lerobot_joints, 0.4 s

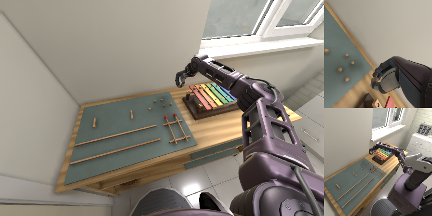R joints 84 46 -80 70 80 -57 7, 642 -249 158, 0 0 -100, 95 31 0, 10, tips 13 26 104, 20 49 105, 6 49 106, -8 35 49, -18 35 45. Torso joints 611. Base. Head -13 47. Camera 129 -21 552, 66 -15 -73, -22 -97 0
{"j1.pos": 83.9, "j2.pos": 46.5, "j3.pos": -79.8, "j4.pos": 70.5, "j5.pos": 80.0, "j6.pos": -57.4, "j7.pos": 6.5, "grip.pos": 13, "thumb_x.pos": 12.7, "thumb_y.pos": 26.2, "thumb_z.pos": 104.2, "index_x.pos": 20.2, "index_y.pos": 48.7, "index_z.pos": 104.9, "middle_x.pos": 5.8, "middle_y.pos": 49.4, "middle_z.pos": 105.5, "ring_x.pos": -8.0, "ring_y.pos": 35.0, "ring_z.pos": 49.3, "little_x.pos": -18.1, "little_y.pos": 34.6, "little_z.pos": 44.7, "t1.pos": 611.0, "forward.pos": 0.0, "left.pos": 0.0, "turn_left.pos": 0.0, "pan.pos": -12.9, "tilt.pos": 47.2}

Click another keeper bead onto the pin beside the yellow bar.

{"j1.pos": 84.5, "j2.pos": 51.8, "j3.pos": -78.9, "j4.pos": 67.3, "j5.pos": 86.2, "j6.pos": -58.1, "j7.pos": -3.6, "grip.pos": 0, "thumb_x.pos": 13.2, "thumb_y.pos": 28.8, "thumb_z.pos": 104.2, "index_x.pos": 19.2, "index_y.pos": 47.7, "index_z.pos": 104.9, "middle_x.pos": 5.0, "middle_y.pos": 47.8, "middle_z.pos": 104.4, "ring_x.pos": -8.0, "ring_y.pos": 34.4, "ring_z.pos": 51.8, "little_x.pos": -18.1, "little_y.pos": 33.4, "little_z.pos": 46.8, "t1.pos": 610.8, "forward.pos": 0.0, "left.pos": 0.1, "turn_left.pos": 0.0, "pan.pos": -12.9, "tilt.pos": 47.2}
